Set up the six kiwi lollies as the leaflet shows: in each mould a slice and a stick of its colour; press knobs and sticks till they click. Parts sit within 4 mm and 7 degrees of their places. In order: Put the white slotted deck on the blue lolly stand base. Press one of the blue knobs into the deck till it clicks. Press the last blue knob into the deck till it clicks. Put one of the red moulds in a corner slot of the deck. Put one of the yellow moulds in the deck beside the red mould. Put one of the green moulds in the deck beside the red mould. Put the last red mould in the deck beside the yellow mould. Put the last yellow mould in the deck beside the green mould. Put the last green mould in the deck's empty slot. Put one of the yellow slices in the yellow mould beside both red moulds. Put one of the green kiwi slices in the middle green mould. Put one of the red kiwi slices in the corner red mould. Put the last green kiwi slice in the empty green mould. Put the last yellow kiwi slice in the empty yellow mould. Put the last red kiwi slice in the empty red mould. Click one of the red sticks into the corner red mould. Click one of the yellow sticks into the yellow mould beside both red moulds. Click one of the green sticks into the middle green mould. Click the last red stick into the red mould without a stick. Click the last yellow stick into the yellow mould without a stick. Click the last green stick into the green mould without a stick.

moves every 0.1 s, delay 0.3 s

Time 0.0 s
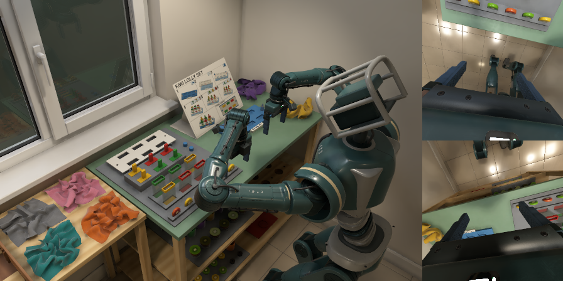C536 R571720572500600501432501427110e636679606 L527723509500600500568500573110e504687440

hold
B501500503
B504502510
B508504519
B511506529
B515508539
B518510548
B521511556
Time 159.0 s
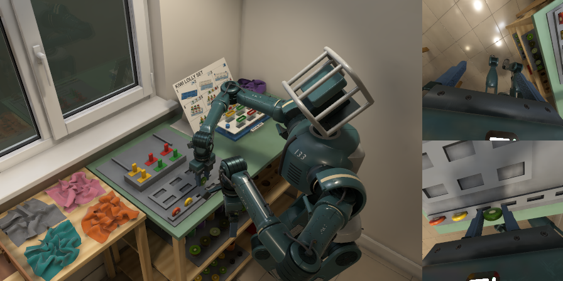C536 R497765539500600500565500576040e527697606 L519723446500600500492500600110e555686383

R521492550
R521493550
R521493550501501499500
R521492550
R521492550
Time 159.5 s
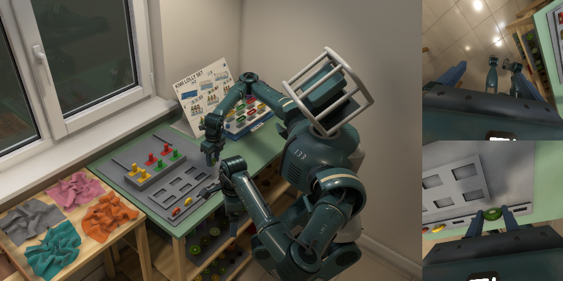C536 R508761565499600499566501575040e550697627 L519723446500600500492500600110e555686383

R521493550
R521493550
R522492550e550509502
R522492550e547512499
R521493549500501500500
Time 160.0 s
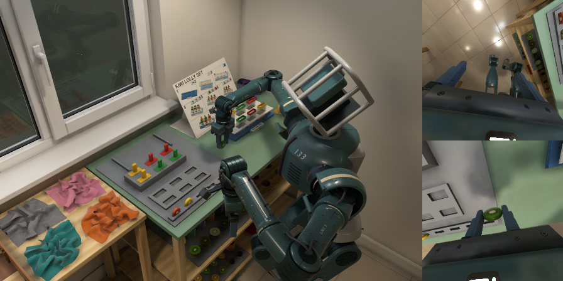C536 R519757592500600500567500575040e579700637 L519723446500600500492500600110e555686383

R521493550
R521493550
R521492550e527508493
R521492549
R519494546501501500500
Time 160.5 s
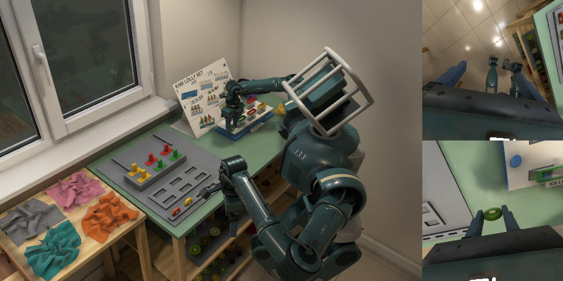C536 R531753619500600499567501574040e603705637 L519723446500600500492500600110e555687383

R517497541
R512503528
R506508514
R502507505
hold
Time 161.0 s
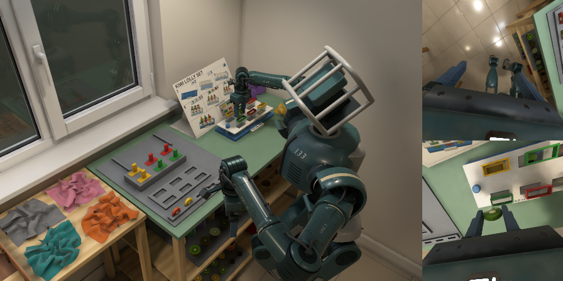C536 R542750644500600499568500573040e615707634 L519723446500600500492500600110e555686383

hold
hold
hold
R501502501
R502505501
R502509501e502504499
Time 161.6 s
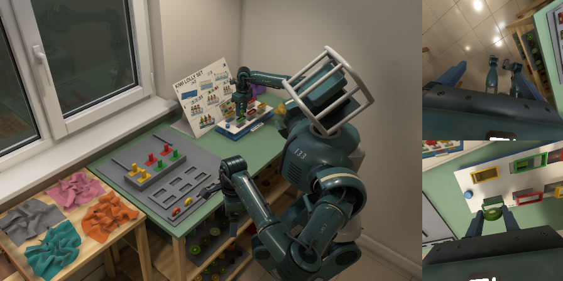C536 R543752647500600500568500573040e616707633 L519723446500600500492500600110e555686383

R501512500e502505499
R500513500
R500511500
R500506500
hold
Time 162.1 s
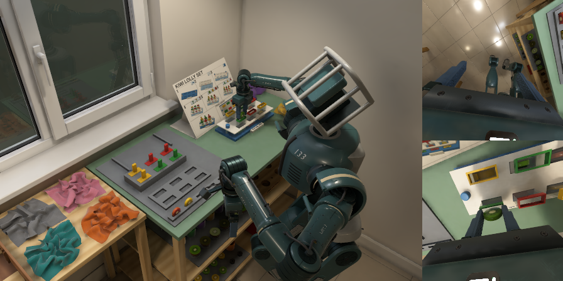C536 R544757648500600500568500573040e617708633 L519723446500600500492500600110e555686383

R500504501
hold
R500501500
hold
hold
hold
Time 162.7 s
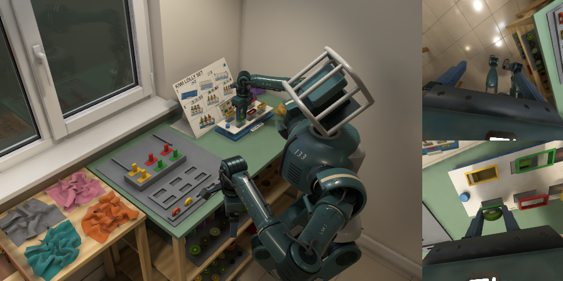C536 R544758648500600500568500573040e617708633 L519723446500600500492500600110e555686383

R500500500
hold
hold
hold
hold
R500500500500500500504
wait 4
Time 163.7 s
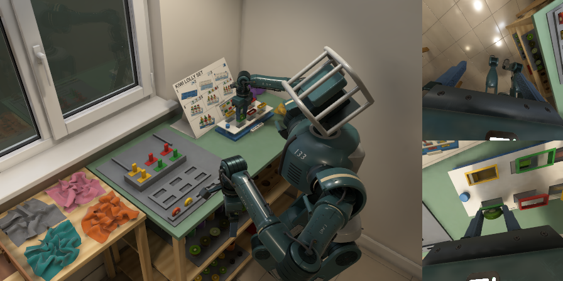C536 R544758648500600500568500573044e617708633 L519723446500600500492500600110e555686383

R500500500500500500505
R501497499
R502491498501500501500
R504489494503500503500
R507492490505500506500
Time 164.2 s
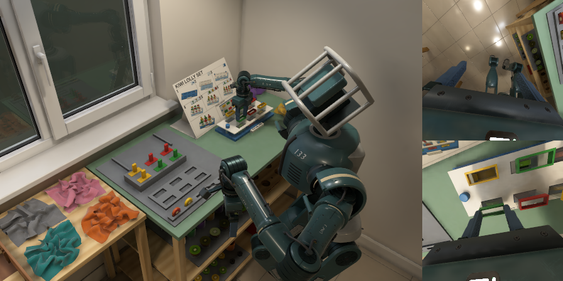C536 R544758648500600500568500573049e617708633 L519723446500600500492500600110e555686383

R510495487506500507500
R511496486507500508500
R509497487506500507500e523509486
R506497491504500505500
R503499495502500502500
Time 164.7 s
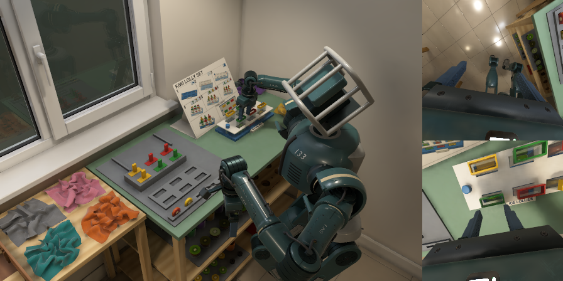C536 R547754643491599508568500573049e624709630 L519723446500600500492500600110e555686383

hold
hold
R499500498
R493501487
R485502473499499499500
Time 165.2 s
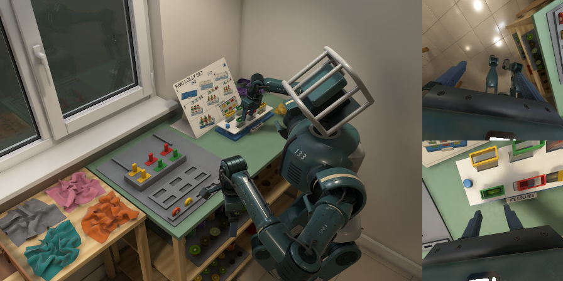C536 R550753639485598514568500573049e631712625 L519723446500600500492500600110e555686383

R478504461499499498500e475496515
R474505454498500498500e465496518
R472504451498500498500e457495519
R473504450
R473504451498499499500
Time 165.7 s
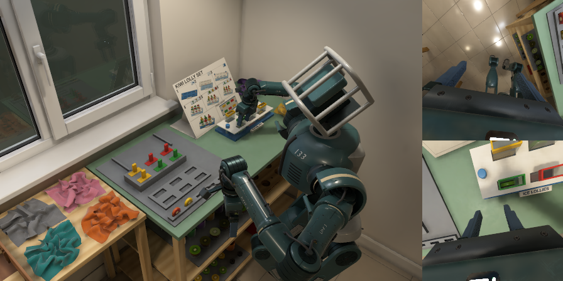C536 R543754627487598512567500574049e625710629 L519723446500600500492500600110e555686383

R473504451498499498500
R473504451498500498500
R473504450498500498500
R472504451498500499500
R473504451498500499500
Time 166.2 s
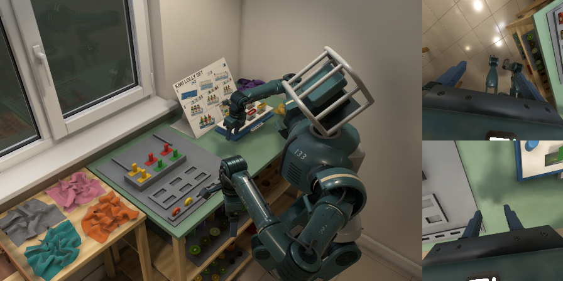C536 R528756600490599510567499574049e598704638 L519723446500600500492500600110e555686383

R473504451497500499500e438487482
R473504450497499498500e440487477
R473504450498499498500e442488471
R472504451
R472504451498500499500
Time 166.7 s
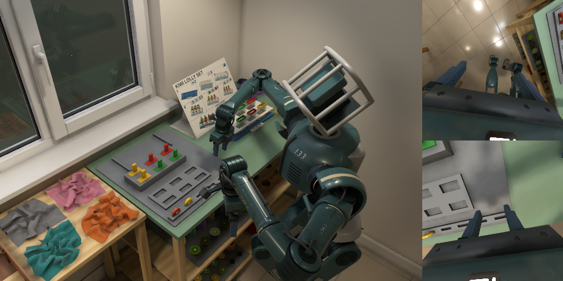C536 R514758574493600506567500574049e563697633 L519722446499600500492500600110e555686383

R473504451
R473504451498499499500
R473504450498499498500
R473503451498499499500e469500455
R474503452498500499500
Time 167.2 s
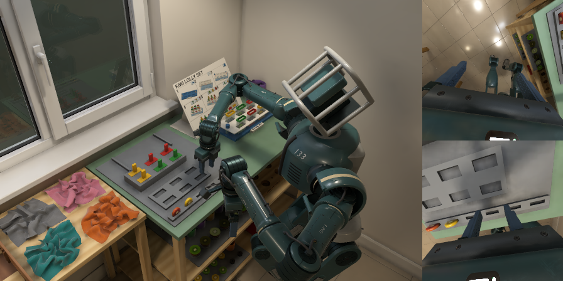C536 R499760548496600504566499575049e534693614 L519723446500600500492500600110e555686383

R475504455498500499500
R477506460498499499500
R484509473
R492511486499500500500
R497509496
